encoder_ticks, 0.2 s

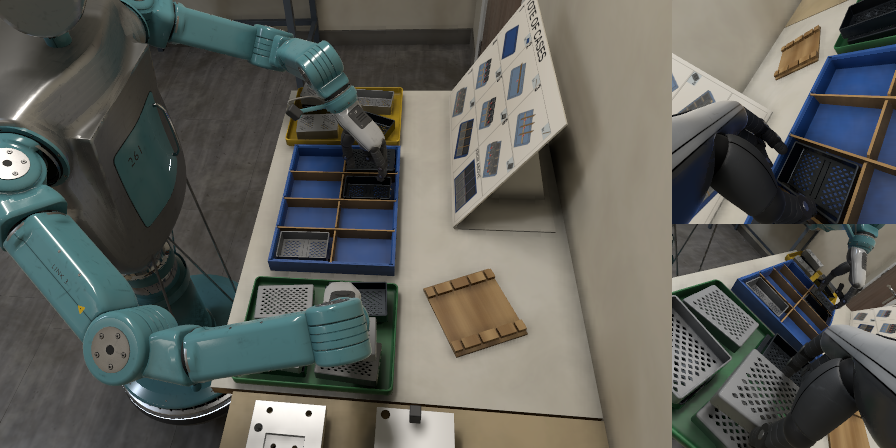R joints 70 41 -36 62 91 -101 -79, 551 -319 81, 0 0 -100, -5 100 0, 42, tips 15 6 125, 15 82 125, 6 44 65. L joints 65 22 -54 99 43 -80 27, 559 52 71, 0 -1 -100, -86 51 0, 37, tips 15 -11 124, 15 -82 125, 6 -44 74. Torso joints 266. Base. Camera 647 -716 826, -13 63 -76, 99 11 -8
2842,2511,1634,2753,3088,897,1155,42,15,6,125,15,82,125,6,44,65,2791,2304,1438,3178,2535,1133,2359,37,15,-11,124,15,-82,125,6,-44,74,266,0,0,2048

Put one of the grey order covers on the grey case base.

2817,2515,1645,2878,3099,908,1271,27,15,17,125,15,72,124,6,44,63,2792,2366,1470,3234,2625,1129,2278,37,15,-11,124,15,-82,125,6,-44,74,266,0,0,2048
